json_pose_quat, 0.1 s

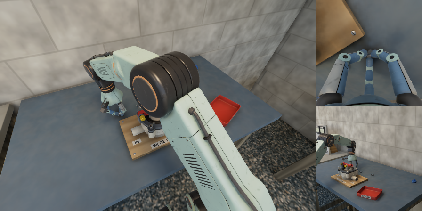R 541 167 18, -6 -11 -99, 86 49 -10, 10, tips 0 -14 147, 10 6 146, -12 7 146. Base. Camera 55 178 546, 62 -28 -73, -41 -91 0
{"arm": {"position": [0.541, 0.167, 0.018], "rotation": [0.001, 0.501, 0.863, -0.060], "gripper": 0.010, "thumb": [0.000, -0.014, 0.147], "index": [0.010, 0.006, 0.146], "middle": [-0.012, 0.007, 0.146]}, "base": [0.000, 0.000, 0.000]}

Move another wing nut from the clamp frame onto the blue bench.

{"arm": {"position": [0.541, 0.167, 0.016], "rotation": [0.003, 0.501, 0.864, -0.058], "gripper": 0.000, "thumb": [0.000, -0.009, 0.145], "index": [0.007, 0.002, 0.144], "middle": [-0.008, 0.004, 0.144]}}
